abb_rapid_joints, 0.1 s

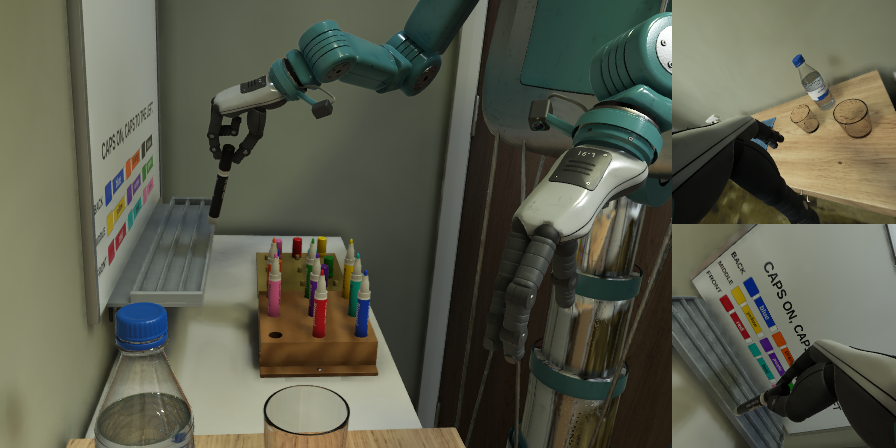R joints 0 34 -15 112 -16 -80 45, 417 -408 266, 3 -39 -92, 89 -41 20, 6, tips 16 31 124, 16 60 126, 6 45 63. L joints 14 20 -27 107 0 -80 42, 458 201 255, 0 0 -100, -98 -20 0, 96, tips 15 12 123, 21 -106 124, 4 -106 125. Torso joints 523. Base. Camera 871 463 466, -59 -75 -30, -80 60 6
T_ROB_R: MoveAbsJ [0.4,34.0,-15.3,111.6,-16.0,-79.9,44.9], vmax, fine, tool0;
T_ROB_R: g_MoveTo 5.9;
T_ROB_R: Set_thumb [15.6,31.4,124.3];
T_ROB_R: Set_index [15.5,59.7,125.5];
T_ROB_R: Set_middle [6.3,45.0,63.5];
T_ROB_L: MoveAbsJ [13.8,19.8,-26.9,106.9,-0.3,-80.5,41.7], vmax, fine, tool0;
T_ROB_L: g_MoveTo 96.0;
T_ROB_L: Set_thumb [15.1,12.0,123.1];
T_ROB_L: Set_index [21.2,-105.6,124.3];
T_ROB_L: Set_middle [4.1,-106.2,125.3];
Set_torso [522.6];
Set_base [0.0,0.0,0.0];

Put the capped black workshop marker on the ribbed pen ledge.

T_ROB_R: MoveAbsJ [-1.4,37.5,-14.3,107.2,-19.9,-76.8,48.0], vmax, fine, tool0;
T_ROB_R: g_MoveTo 0.0;
T_ROB_R: Set_thumb [17.8,47.5,119.2];
T_ROB_R: Set_index [17.9,43.8,119.7];
T_ROB_R: Set_middle [6.3,45.0,63.3];
T_ROB_L: MoveAbsJ [13.9,19.8,-26.9,106.8,-0.4,-80.4,41.7], vmax, fine, tool0;
Set_base [-0.2,-0.1,0.0];
